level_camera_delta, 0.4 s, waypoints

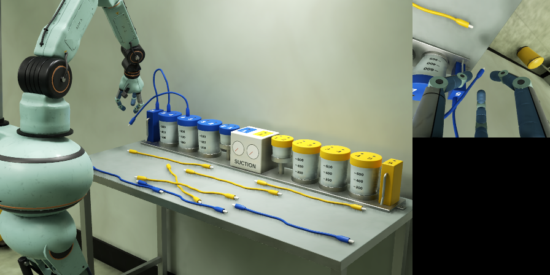R -298 500 2237, -11 91 39, -74 -34 58, 39, tips 0 -27 147, 23 14 147, -24 14 147. Base. Camera 676, 0 27 96, 100 0 0

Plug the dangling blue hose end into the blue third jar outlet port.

R499536536500500500501t500501499i500500500m500500500 B500500500
